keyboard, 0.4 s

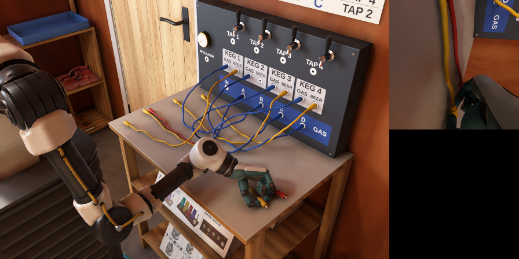R 166 751 683, 39 62 -68, 87 0 50, 6, tips 17 28 106, 19 55 108, 6 44 74, -10 40 66, -21 39 59. Base. Camera 754, -2 58 81, 100 4 0

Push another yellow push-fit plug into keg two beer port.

> r1 x6 thumb 1 11 -4 index 2 -7 -6 middle 0 0 -4 ring 0 0 -4 little 1 0 -2
